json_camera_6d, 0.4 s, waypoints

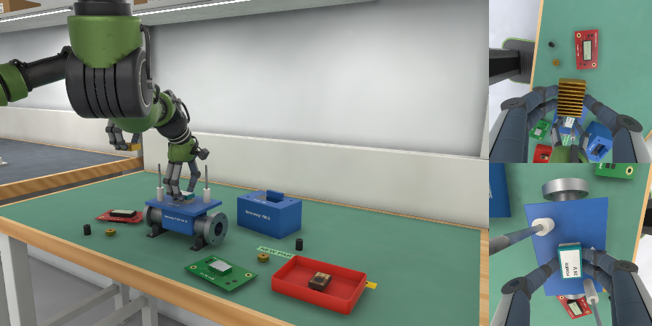R -161 79 982, -2 98 20, -52 16 -84, 27, tips 0 -22 145, 12 22 146, -12 22 146. L -317 -54 1006, 0 98 21, 38 -19 91, 33, tips 0 26 145, 12 -24 146, -12 -24 146. Base. Camera 404, 0 -98 -21
{"right": {"position": [-0.161, 0.079, 0.982], "rotation": [0.852, 0.121, -0.509, -0.523, 0.164, -0.837], "gripper": 0.027, "thumb": [0.000, -0.022, 0.145], "index": [0.012, 0.022, 0.146], "middle": [-0.012, 0.022, 0.146]}, "left": {"position": [-0.317, -0.054, 1.006], "rotation": [-0.925, -0.081, 0.370, 0.379, -0.191, 0.906], "gripper": 0.033, "thumb": [0.000, 0.026, 0.145], "index": [0.012, -0.024, 0.146], "middle": [-0.012, -0.024, 0.146]}, "base": [0.000, 0.000, 0.000]}

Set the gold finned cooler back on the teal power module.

{"right": {"position": [-0.161, 0.082, 0.982], "rotation": [0.852, 0.122, -0.509, -0.523, 0.165, -0.836], "gripper": 0.012, "thumb": [0.000, -0.008, 0.140], "index": [0.012, 0.010, 0.142], "middle": [-0.012, 0.010, 0.142]}, "left": {"position": [-0.317, -0.054, 1.006], "rotation": [-0.925, -0.081, 0.370, 0.379, -0.191, 0.906], "gripper": 0.018, "thumb": [0.000, 0.012, 0.141], "index": [0.012, -0.013, 0.143], "middle": [-0.012, -0.013, 0.143]}, "base": [0.000, 0.000, 0.000]}
